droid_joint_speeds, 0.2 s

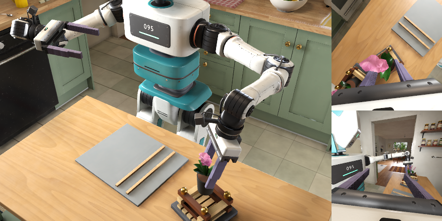R joints 64 37 -37 89 -36 82 -48, 412 -54 383, -37 93 -7, 93 35 -13, 128. L joints 97 73 -86 74 -81 90 -40, 503 501 164, 19 -17 -97, -67 -74 0, 57. Torso joints 396. Base. Camera 1130 837 952, -62 -48 -61, -61 80 -1

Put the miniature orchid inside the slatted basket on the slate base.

[0.00, 0.00, 0.00, 0.00, 0.00, 0.00, 0.00, 0.00, -0.10, 0.08, -0.02, 0.13, -0.02, -0.15, 0.02, 0.57, 0.000, 0.000, 0.000, 0.00]
